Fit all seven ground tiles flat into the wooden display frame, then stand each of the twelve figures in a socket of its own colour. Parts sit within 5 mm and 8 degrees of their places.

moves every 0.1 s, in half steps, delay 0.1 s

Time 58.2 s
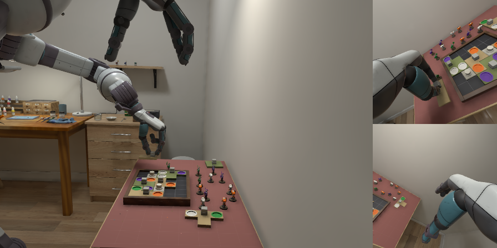C511 R481490382500600500600500503119t521486652i530630654m506630655e416514308 L467576502500600500400500499003t521459653i524424655m509446587e379500599

hold
hold
hold
L498494496500520500500e493482505
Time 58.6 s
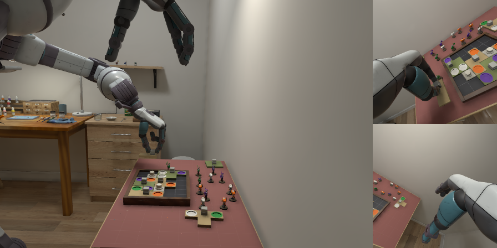C511 R481490382500600500600500503119t521486652i530630654m506630655e416514308 L468575502500600500400500499003t521459653i524424655m509446587e379500599

L497490492500542500500
L497486490500558500500
L495488487500566502500
L495488487500572502500
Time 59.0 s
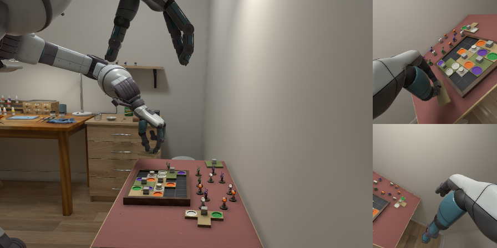C511 R481490382500600500600500503119t521486652i530630654m506630655e416514308 L467573499500600502406500535003t521459653i524425655m509446587e376495601

L493490485498574502500
L495492487498570500500e506474503
L497492486496568500500
L497492486496566500500
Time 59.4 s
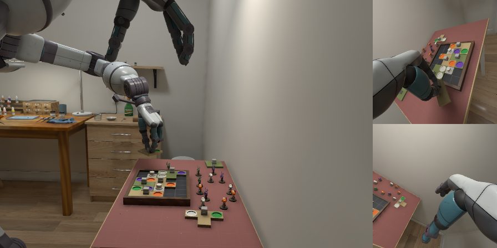C511 R481490382500600500600500503119t521486652i530630654m506630655e416514308 L466571497501600502434500575003t521459653i524425655m509446587e377490601

L497494488498566502500
L495496487500568502500
L495498485498570502500
L495498485498572502500e549512473
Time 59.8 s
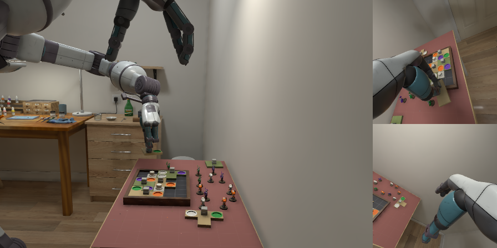C511 R481490382500600500600500503119t521486652i530630654m506630655e416514308 L465570494502600500476500597003t521459653i524425655m509446587e383491598

L495500485498572502500e556512467
L496498483500572502500e560514462
L496502483500572502500e563516458
L496500483500574500500e565514454
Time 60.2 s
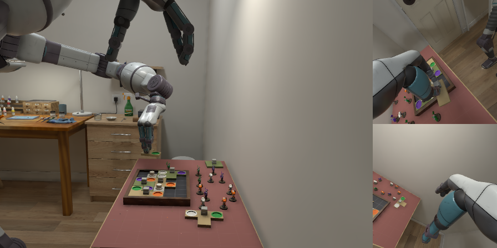C511 R481490382500600500600500503119t521486652i530630654m506630655e416514308 L464570491502600498527501596003t521459653i524425655m509446587e394494592

L495502485500574502500e567510450
L495502485502574502500
L495504485502572502500
L495504485502572502500
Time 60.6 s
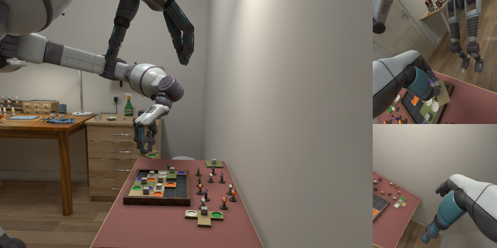C511 R481490382500600500600500503119t521486652i530630654m506630655e416514308 L463571488501600497571501570003t521459653i524425655m509446587e407496582

L495504485500572500500e560502444
L496504483500574500500e558498444
L495504485502572500500e554498443
L495512485502564502500e545502448
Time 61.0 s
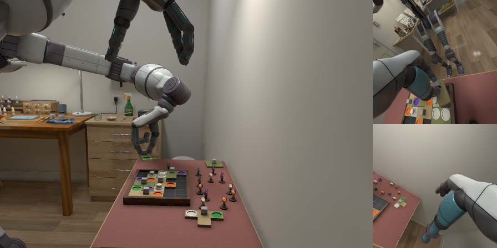C511 R481490382500600500600500503119t521486652i530630654m506630655e416514308 L462571485500600495596501527003t521459653i524425655m509446587e418497571

L497524490502550502500
L497540494502532500500
L498550498
L498548500
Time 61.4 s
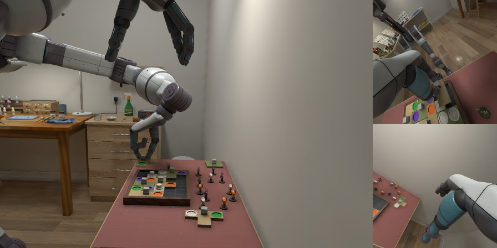C511 R481490382500600500600500503119t521486652i530630654m506630655e416514308 L461579483498600496600502502003t521459653i524425655m509446587e422500565

L500536502502500500500
L502520500
L500508500
hold
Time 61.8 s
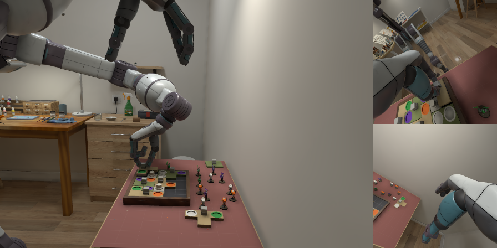C511 R481490382500600500600500503119t521486652i530630654m506630655e416514308 L461584483498600497600502502003t521459653i524425655m509446587e422503564

hold
L500500500
L502504500
L502506500498500500500
L500508500
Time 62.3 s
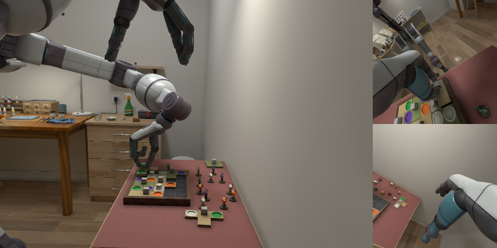C511 R481490382500600500600500503119t521486652i530630654m506630655e416514308 L462584483498600497600502502003t521459653i524425655m509446587e422503564

L500510500
L500512500e504498496
L500514500
L500510500
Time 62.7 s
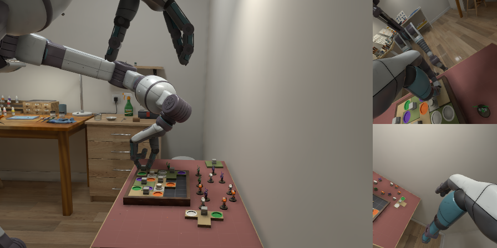C511 R481490382500600500600500503119t521486652i530630654m506630655e416514308 L462587483498600496600502502003t521459653i524425655m509446587e423503564

L500508500
hold
hold
hold
Lt500498500
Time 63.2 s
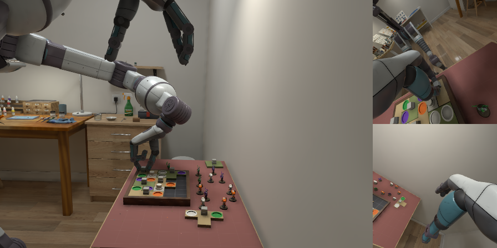C511 R481490382500600500600500503119t521486652i530630654m506630655e416514308 L462588483498600496600502502004t521459653i524424655m509446587e422504564

Lt500499500i500501500
Lt500501500i500499500
hold
Lt500501500i500499500
Lt500501500i500499500
Lt500503500i499497500
Lt500504500i499495500
Lt500504500i499496500m500500501
Li500498500m500500503
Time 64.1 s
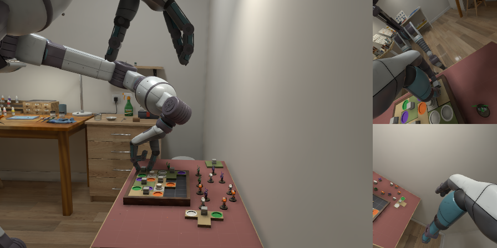C511 R481490382500600500600500503119t521486652i530630654m506630655e416514308 L462588483498600496600502502010t521463653i523419655m509446587e422504564

Lt500502500
L500498500m500500503
Lm500500503
L500498500
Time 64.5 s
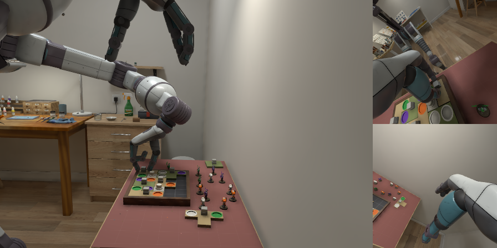C511 R481490382500600500600500503119t521486652i530630654m506630655e416514308 L462588483498600496600502502012t521465653i523419655m509446591e422504564

L500494500m499500502
L500470500
L500448500
L500440500
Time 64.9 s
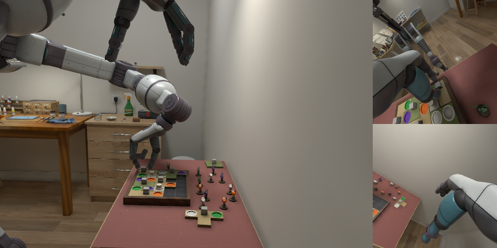C511 R481490382500600500600500503119t521486652i530630654m506630655e416514308 L462582483499600496600501502012t521465653i523419655m508446593e422501565

L504450502500498502500
L527464515498484502500e497478510
L553476531498466500500
L578482546496450500500
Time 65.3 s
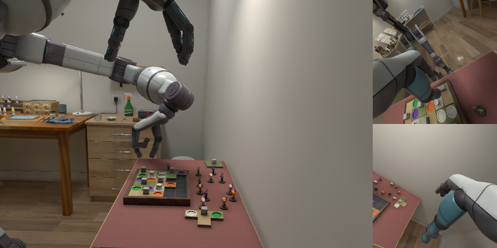C511 R481490382500600500600500503119t521486652i530630654m506630655e416514308 L467574486499600495599502513012t521465653i523419655m508446593e421497567

L589486553496440498500
L595486558494436497500e482494522
L595490558494436495500e484492520
L595494558497438494500e486496517
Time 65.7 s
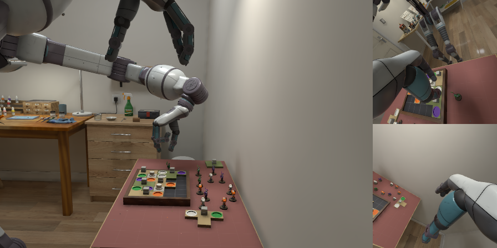C511 R481490382500600500600500503119t521486652i530630654m506630655e416514308 L486571497502600492584502554012t521465653i523419655m508446593e418496571

L593498556497438494500e486502515
L595498554497436494500e489502511
L595502556497436494500e491502509
L595504556499436492500e493504507
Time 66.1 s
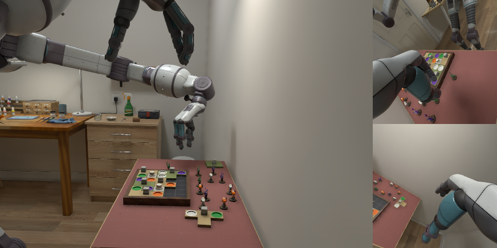C511 R481490382500600500600500503119t521486652i530630654m506630655e416514308 L505570509508599493553502585012t521465653i523419655m508446593e417497572

L595506556499436492500e495504506
L595506554499436492500e498502502
L593510552501438492500e500504496
L578520542503450492500e503506492
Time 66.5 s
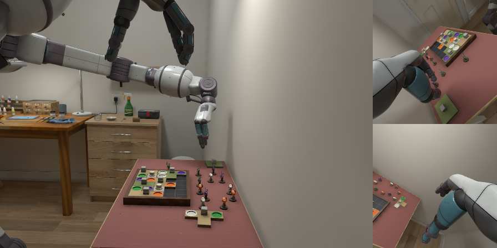C511 R481490382500600500600500503119t521486652i530630654m506630655e416514308 L525572521514599498511501599012t521465653i523419655m508446593e418498571

L557532530501462492500
L531542515501478494500
L511544507
L500538500
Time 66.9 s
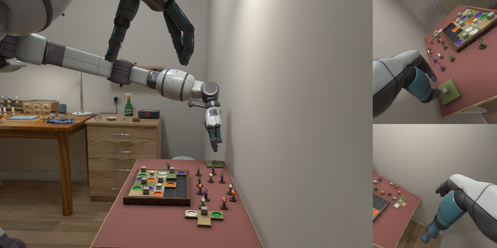C511 R481490382500600500600500503119t521486652i530630654m506630655e416514308 L532579525516599501493501600012t521465653i523419655m508446593e419501569

L498526500
hold
L500504498
hold
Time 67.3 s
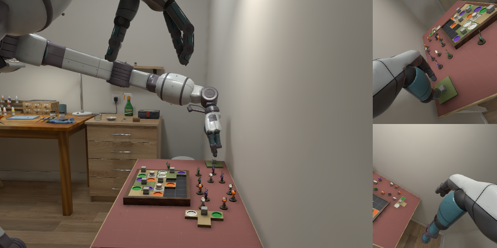C511 R481490382500600500600500503119t521486652i530630654m506630655e416514308 L532583525517599501493500600012t521465653i523419655m508446593e418503569

hold
L502516502
L502530504500502498500
L502536502
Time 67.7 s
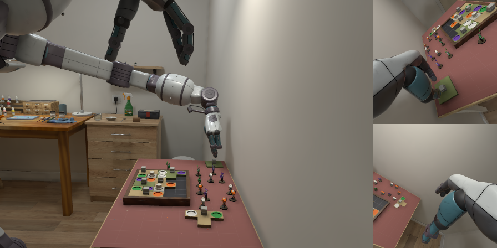C511 R481490382500600500600500503119t521486652i530630654m506630655e416514308 L532586525517598501493500600012t521465653i523419655m508446593e419505568

L502530502e505508490
L500526502
L500520502502500500500
hold
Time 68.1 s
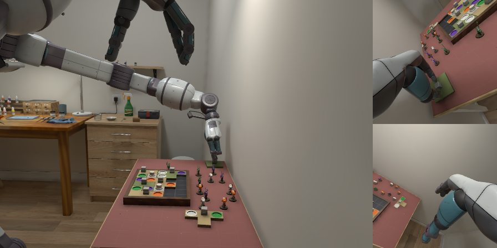C511 R481490382500600500600500503119t521486652i530630654m506630655e416514308 L533591526518598501494500600012t521465653i523419655m508446593e419507566

L500504498
hold
Lt500499500i500502500
Lt500496500i500505500
hold
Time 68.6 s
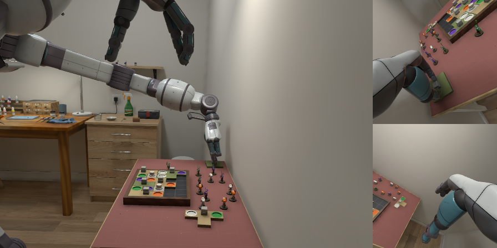C511 R481490382500600500600500503119t521486652i530630654m506630655e416514308 L533592526518598502494500600010t521464653i523420655m508446593e420507566

Lt500496500i500505500
Lt500496500i500505500
Li500505500
Lt500501500i500501500
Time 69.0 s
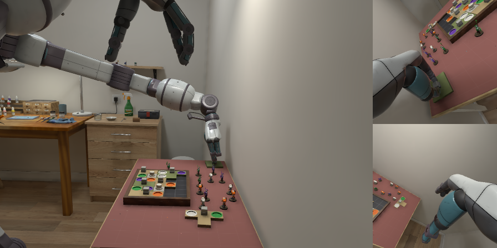C511 R481490382500600500600500503119t521486652i530630654m506630655e416514308 L533592526518598502494500600004t521460653i524425655m508446593e420507566

Lt501498500i501503499m500500499
L500498500t501498499m501500497
L500482500t501495499i501504499m501500496
L500462500t500496499m500500496
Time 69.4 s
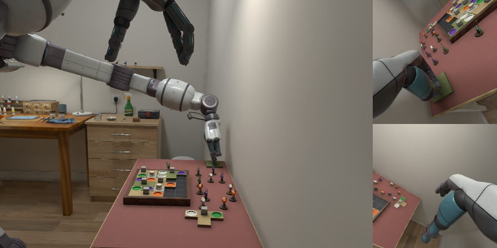C511 R481490382500600500600500503119t521486652i530630654m506630655e416514308 L533591525517598502494500600004t522461653i524426655m509446590e419506566

L500438500m500500497
L498426500
L500436500e496466518
L500458500
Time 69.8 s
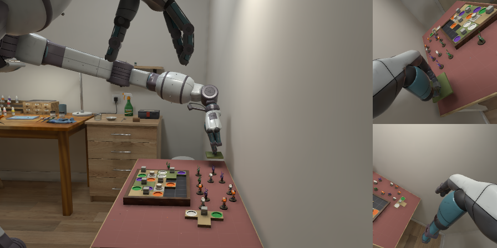C511 R481490382500600500600500503119t521486652i530630654m506630655e416514308 L533577525518598502494499600004t521460653i524426655m509446587e418500570

L500484500
hold
L500500500
hold
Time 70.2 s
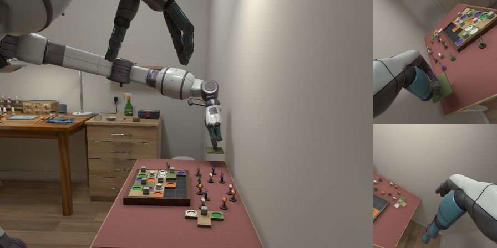C511 R481490382500600500600500503119t521486652i530630654m506630655e416514308 L533575525518598502494499600004t521460653i524426655m509446587e418499570

L496498496500498500500
L485492470500484500500
L472488441500468500500
L460482418498456500500e463466547
